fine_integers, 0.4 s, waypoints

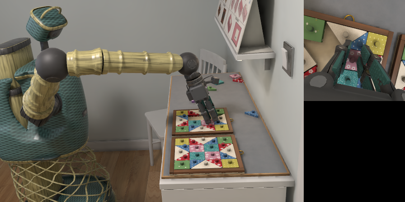R 868 -336 49, 35 1 -94, 3 -100 0, 24. Base. Camera 905 -1588 629, -19 91 -37, 98 17 -9
86773,-33632,4900,-30911,-424,-5537,2403,0,0,0

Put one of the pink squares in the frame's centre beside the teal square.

86809,-33657,5775,-30912,-459,-5496,2555,3,2,0
